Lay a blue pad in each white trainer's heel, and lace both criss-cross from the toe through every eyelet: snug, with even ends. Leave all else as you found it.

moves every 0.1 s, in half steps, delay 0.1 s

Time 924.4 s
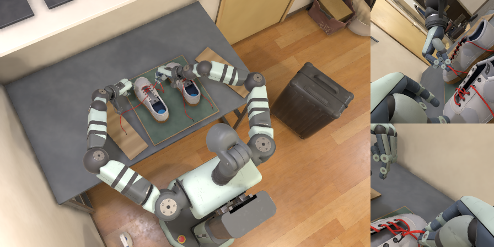C569 R489841429455586476431484570000t511533606i515539604m505537555r492535550e596799408 L461832412522595521439531427009t512476604i513446605m505463562r492466555e441780315

hold
hold
hold
hold
hold
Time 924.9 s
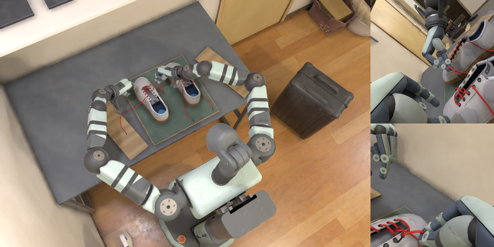C569 R489841429455586476431484570000t511533606i515539604m505537555r492535550e596799408 L461832412522595521439531427009t512476604i513446605m505463562r492466555e441780315

R500498497
R497500495e490512500
R493500496e487510500
R494502498
R496500499
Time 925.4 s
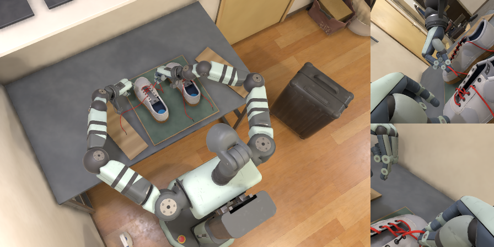C569 R488841428455586476431484570000t511533606i515539604m505537555r492535550e596801408 L461832412522595521439531427009t512476604i513446605m505463562r492466555e441780315

hold
R501502496
R501502496
R501504496
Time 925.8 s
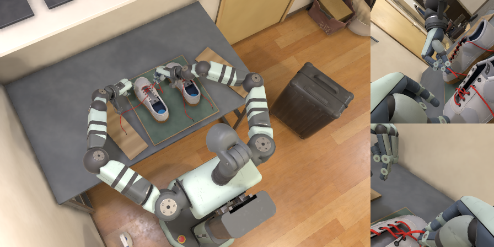C569 R487841428455586476431484570000t511533606i515539604m505537555r492535550e595801408 L461832412523595521439531427009t512476604i513446605m505463562r492466555e441780315

R501506496
R501508496
R501506496
R500504497
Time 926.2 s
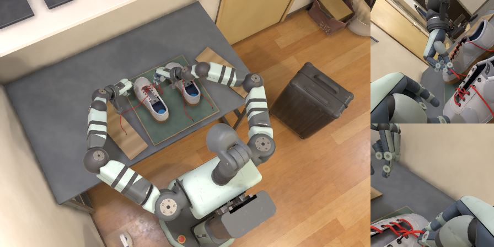C569 R487842428455586476431484570000t511533606i515539604m505537555r492535550e595801408 L461832412522595521439531427009t512476604i513446605m505463562r492466555e441780315

hold
hold
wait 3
R503498500503498500500
R503500500508496499500
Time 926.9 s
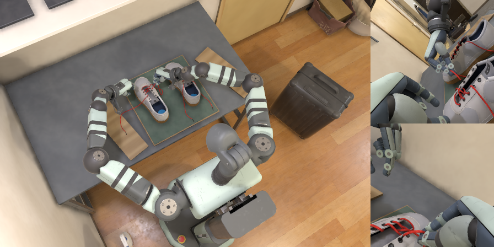C569 R487843428455586476431484570000t511533606i515539604m505537555r492535550e595802408 L461832412523595521439531427009t512476604i513446605m505463562r492466555e441780315

R503504503517490496500
R502508504525486495500
R502510504529484493500
R503514503526484493500
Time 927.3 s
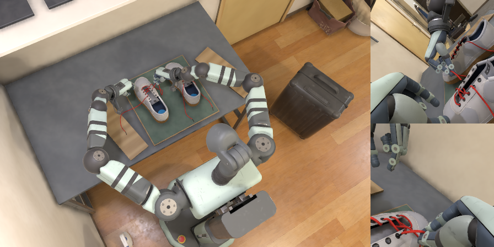C569 R487844429459589483426478564000t511533606i515539604m505537555r492535550e595801408 L461832412522595521439531427009t512476604i513446605m505463562r492466555e441780315

R501514498521486494500
R499510494515492497500
R496506489
R496504486
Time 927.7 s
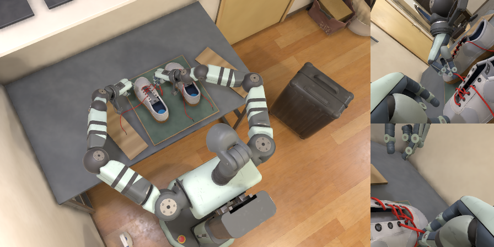C569 R488847429464593494420472553000t511533606i515539604m505537555r492535550e594800408 L461832412522595521439531427009t512476604i513446605m505463562r492466555e441780315

R496502486497504500500
R499502489493508502500
R502500491487516503500
R506500492483524502500
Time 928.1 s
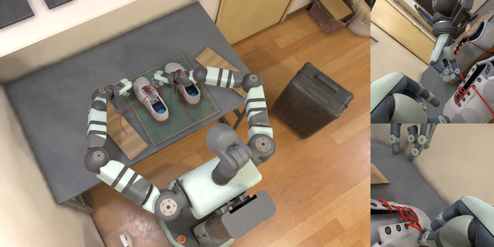C569 R486848427463593494421472555000t511533606i515539604m505537555r492535550e594801408 L461832412523595521439531427009t512476604i513446605m505463562r492466555e441780315

R506500492486530499500e490508500
R506500492487530497500
R505500494493522496500
R504498495495514496500
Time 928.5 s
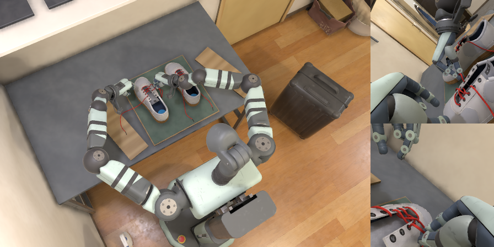C569 R487849426462592491433479572000t511533606i515539604m505537555r492535550e592802408 L461832412522595521439531427009t512476604i513446605m505463562r492466555e441779315

R504498498498508499500
R503498500
R503500500500500500500
hold
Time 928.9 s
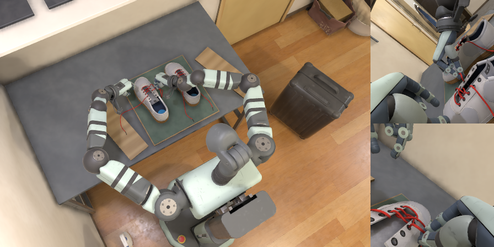C569 R488849425462592492438482577000t511533606i515539604m505537555r492535550e591801408 L461832412523595521439531427009t512476604i513446605m505463562r492466555e441780315

hold
hold
R500498500502496501500 Lt500498500i500502500
R499498502504490501500 Lt500495500i500505500
R499500504507482501500
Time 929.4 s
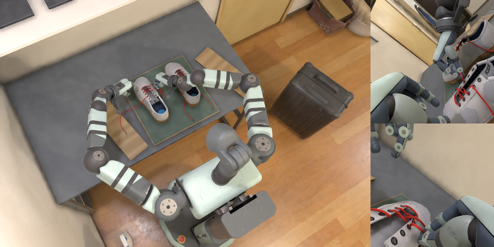C569 R488849425462592491438482576000t511533606i515539604m505537555r492535550e591801408 L461832412523595521439531427009t512476604i513446605m505463562r492466555e441780315

R498500509510474503500 Lt500495500i500505500
R497502510512468505500 Lt500497499i500503499
R497502510512466505500 L504498498t501493498i501507498m500500498r500500498
R497502510512466505500 L508500496499496502500t500501500i500501500m500501500r500501500
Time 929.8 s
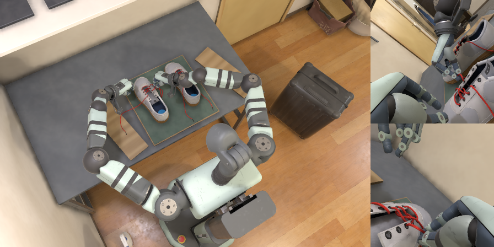C569 R487849427462592491426476563000t511533606i515539604m505537555r492535550e593802408 L461832412523595521439531427000t512470604i513452605m505463562r492466555e441780315

R497502510513468503500 L515500494497490500500t500498500i500503500r500500499
R497500510513468503500 L526498490494480501500t500495498i501505498m500500498r500500498
R495498509512470505500 L537498489493472502500t500501501i500498501m500500501r500500501
R498500506507478504500 L544500487493468502500t500502501
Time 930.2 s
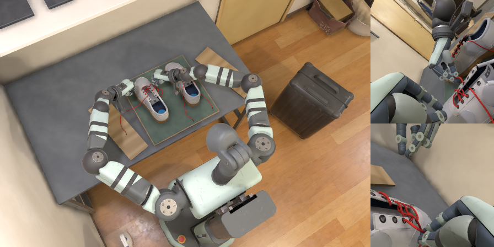C569 R486850430463592491414469541000t511533606i515539604m505537555r492535550e593802408 L464832411521596521445529422000t513467603i514456604m505464562r492466554e440778314

R499500502506486502500 L547500487493464502500i499496501m500500502r500500502e499490492
L547498487493464502500
L547498487492464504500
L547498487492464504500
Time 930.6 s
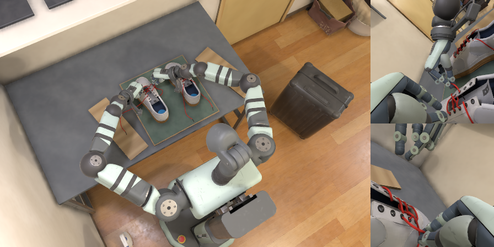C569 R485850431462592491410466529000t511533606i515539604m505537555r492535550e592802408 L472833409515597520463524410000t513469604i513453606m505464563r492466556e440775311

L547500487493464502500
L547500487493464502500
L546502489493466502500
L545514490493468502500
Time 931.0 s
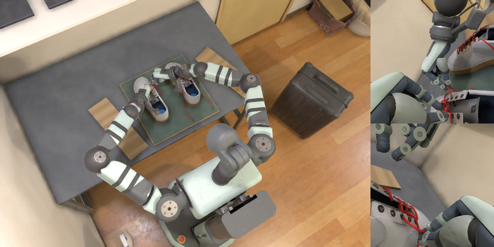C569 R485850431462592491410466529000t511533606i515539604m505537555r492535550e592802408 L482833406508598517490517402000t513469604i513452605m505464563r492466556e444769315

L537528489493472502500
L523542491496482502500
L511548493
L504542493500498500500e496530515
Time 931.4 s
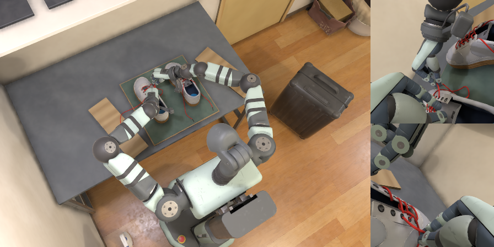C569 R486850431462592491411466529000t511533606i515540604m505537555r492535550e592802408 L490839405504599513509513401000t513469604i513452605m505464563r492466556e451767323

L505532491
R499498492 L505524491
R499496486 L505520491
R497494482e498510499
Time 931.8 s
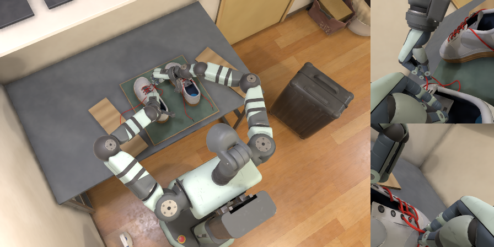C569 R485850431462592491411466529000t511533606i515540604m505537555r492535550e592802408 L490846403503599513510513401000t513470605i513452605m505464563r492466556e451771325

R496494483e498506499
R497496487e496506499
R499496494e494498501
Re494498501 L499488502
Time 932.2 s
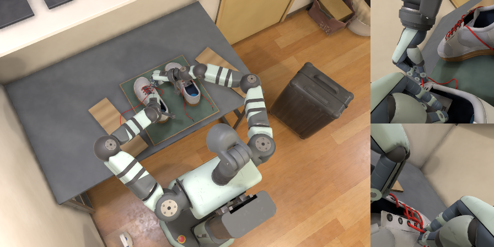C569 R485849428462592491411466529000t511533606i515540604m505537555r492535550e592803408 L491848403503599513510513401000t513469604i513452605m505464563r492466556e451772325

L496478505
L494464508
L492456506
L485446509503508500500
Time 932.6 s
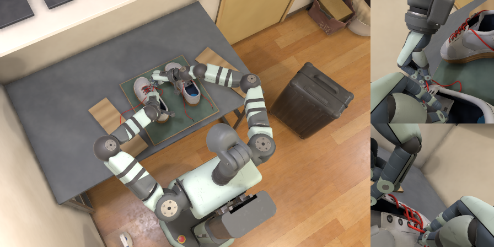C569 R485849428462592490411466529000t511533606i515540604m505537555r492535550e592802408 L490844404504599513510513401000t513470605i513452605m505464563r492466556e451770324

L477444509504516498500
L461464512506526499500
L450484516507534498500
L446500518507538498500
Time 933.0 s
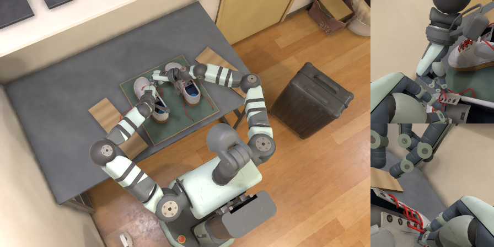C569 R485849428462592491411466529000t511533606i515540604m505537555r492535550e592802408 L485834407505599515499515401000t513469605i513452605m505464563r492466556e448767318

L445502519510540498500
L445502519510538498500
L448502519510538498500
L448502519507538498500
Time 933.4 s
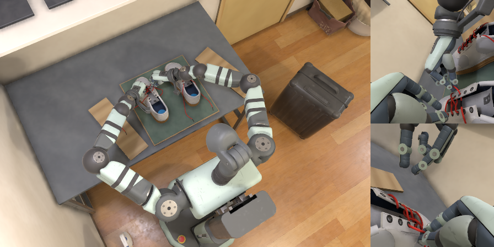C569 R484849428462592491411466529000t511533606i515540604m505537555r492535550e592802408 L474834411512597519473522406000t513469605i513452605m505464563r492466556e442774314

L448502519507538498500
L449502520507538498500
L453502519507534498500
L466500513507526498500
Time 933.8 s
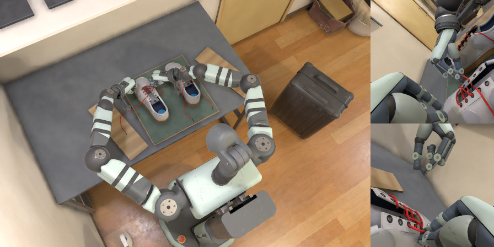C569 R484849428462592491411466529000t511533606i515540604m505537555r492535550e592802408 L463834416519596520449527419000t513469604i513452605m505464563r492466556e442779318

L478500508504518498500
hold
L498498499
hold
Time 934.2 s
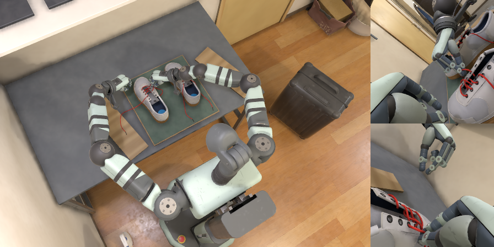C569 R484849428462592491411466529000t511533606i515540604m505537555r492535550e592802408 L457835418523595520438530428000t513469604i513452605m505464563r492466556e445783323

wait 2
R503500497497504500500
R505498497494510501500
R508498496490518500500
R509498495487526500500
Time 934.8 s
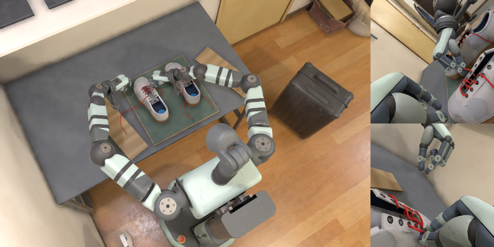C569 R485849428462592490411467531000t511533606i515540604m505537555r492535550e593803408 L457835418523595520438530428000t513469604i513452605m505464563r492466556e445783323

R509498495486532499500
R509498495484534497500
R509498495487534497500
R509500492489532494500e494502501
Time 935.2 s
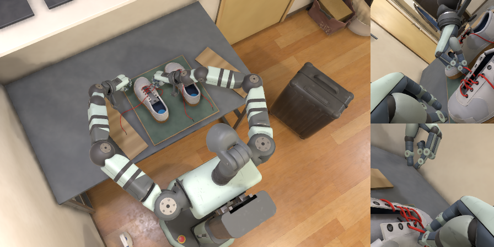C569 R486849427460591489420472554000t511533606i515540604m505537555r492535550e595803408 L457834418523595520438530427000t513469604i513452605m505464563r492466556e445783323

R508498494494524495500e490502500
R504498495495516496500
hold
hold
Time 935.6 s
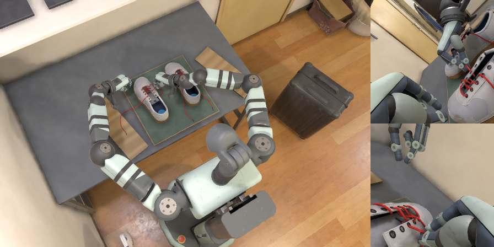C569 R488849426461592490431478569000t511533606i515540604m505537555r492535550e594803408 L457834418523595520438530427000t513469605i513452605m505464563r492466556e445783323

hold
Rt502509497i501495498m500500501
Rt502503498i500502500m500499503r500500502
Rt502496499i499509501m500499506r500499505
Rt501493499i498512501m500500506
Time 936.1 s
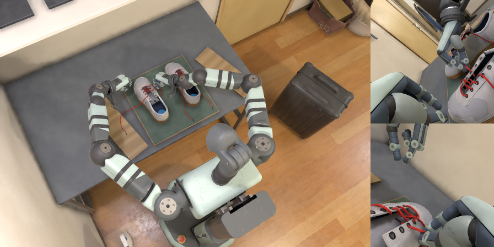C569 R488849426461592490431478569000t512534605i514541605m505537557r492535551e593802408 L457835418523595520438530427000t513469604i513452605m505464563r492466556e445783323

Rr500499504
Rr500500502
Ri500502500
hold
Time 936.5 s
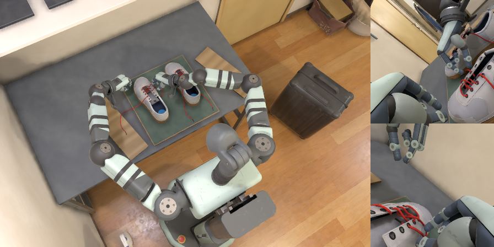C569 R488849426461592490431478569005t512527604i513552606m505537562r492534556e593802408 L457835418523595520438530427000t513469604i513452605m505464563r492466556e445783323

R503494497
R504486498
R506478499500502500500
R507472498501502498500
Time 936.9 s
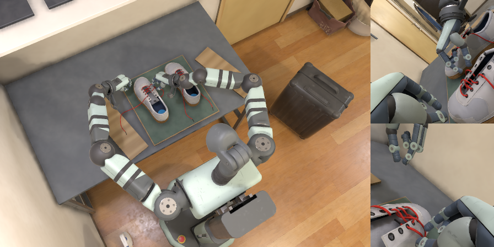C569 R488848426461592490431478569005t512527604i513552605m505537563r492534556e594802408 L457835418523595520438530427000t513469604i513452605m505464563r492466556e445783323

R501474493504504493500
R493480486507508482500
R484486479510512475500
R479488475514516470500
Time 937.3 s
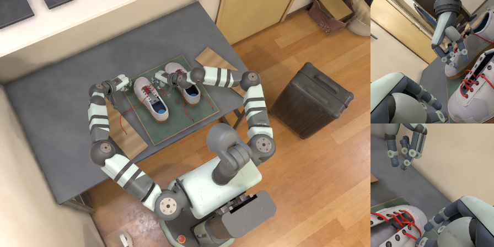C569 R488844425467594493432481571005t512527604i513552605m505537563r492534556e590797408 L457834418523595520438530427000t513469605i513452605m505464563r492466556e445783323

R479490472515516469500
R479490472514516467500e397468467
R480492473513516469500e399468458
R480494473514516470500e398460447
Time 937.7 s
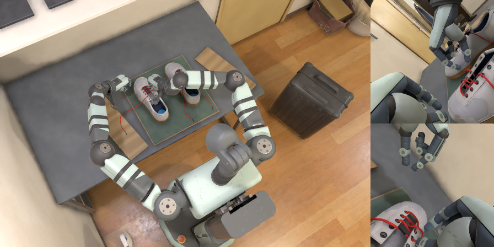C569 R484842420490599506438489578005t512527604i513552605m505537563r492534556e572789404 L457834418523595520438530427000t513469605i513452605m505464563r492466556e445783323

R485498480513514475500e418464448
R491504485508510484500e444480461
R499508494504504493500e474492481
hold
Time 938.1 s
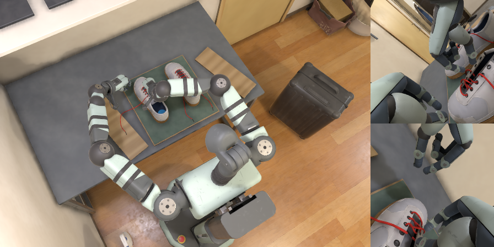C569 R481843416507599514443493582005t512527604i513552605m505537563r492534556e555782394 L457835418523595520438530428000t513469604i513452605m505464563r492466556e445783323

R503500500500500500500
hold
hold
R501502498503500497500t500501500i500498500
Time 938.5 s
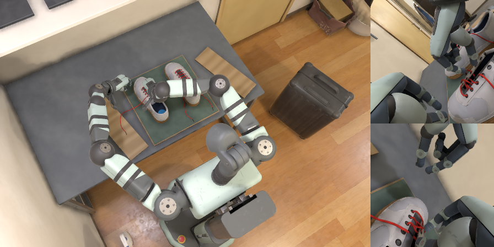C569 R481843417507599514443493582005t512527604i513552605m505537563r492534556e554781394 L457835418523595520438530427000t513469604i513452605m505464563r492466556e445783323

R500504497505498491500t501506499i501494499m500500498r500500498
R499506494511496483500t500501500i500498500m500499500r500500499e466486469
R498510493516494477500t500502499i500497499
R495512493520494473500t500499500i500502500m500500501r500500501e447488445
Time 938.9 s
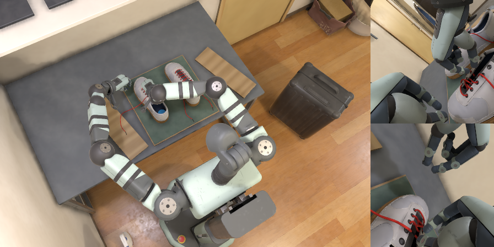C569 R481844416515597519441493581000t513530604i514548605m505537562r492534555e551780391 L457835418523595520438530427000t513469604i513452605m505464563r492466556e445783323

R495514493519494471500e446496443
R498512496516494477500t500499501i500502501e454502452
R501514498511496483500e468510466
R505514504506498492500e483510483
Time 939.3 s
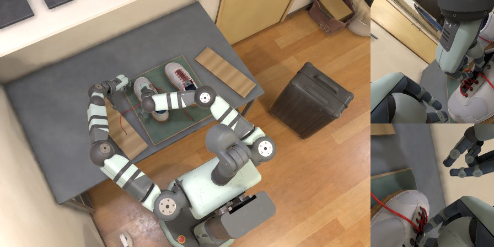C569 R480847416531590532436495577002t513529604i514550605m505537563r492534555e540779380 L457835418523595520438530427000t513469605i513452605m505464563r492466556e445783323

R505514507
R504512508
R501508508
R502508507
